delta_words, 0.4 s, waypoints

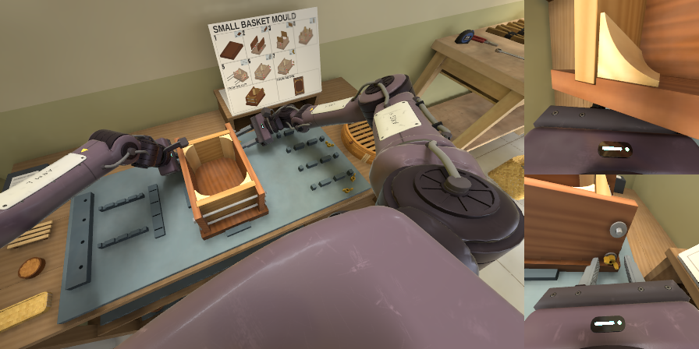R -85 568 541, -89 41 -19, -32 -28 90, 46. L -301 569 446, 4 84 55, 35 50 -79, 16. Base. Head -35 56. Camera 639, 0 83 56, 100 0 0

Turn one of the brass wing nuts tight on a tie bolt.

R right 1 down 1 away 1 tipaway 9 ccw 4 tipleft 2 close 22 L right 1 down 1 tipaway 0 close 16 B500500500 E501500
